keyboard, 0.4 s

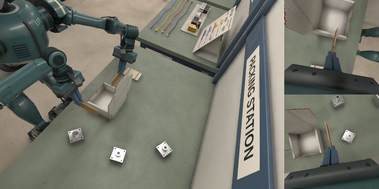R -162 608 431, 31 94 -14, -43 1 -90, 2. L -10 644 675, -14 94 -31, -91 0 43, 2. Base. Camera 747, 12 76 63, 99 -16 0

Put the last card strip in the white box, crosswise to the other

R> x2 L> a38 f2 s83 x1
